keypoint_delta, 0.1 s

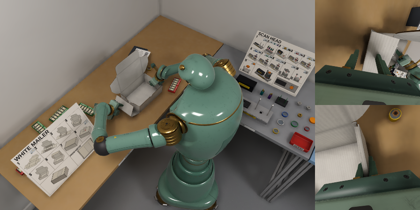R -32 1415 1224, -37 87 31, 64 0 77, 9. L -235 1376 977, 33 75 57, 48 -65 59, 49. Base. Camera 2301, 0 81 59, 100 0 0

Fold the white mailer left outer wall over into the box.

R500507498500499504494499497 L515496513491487515489497512 B500500500
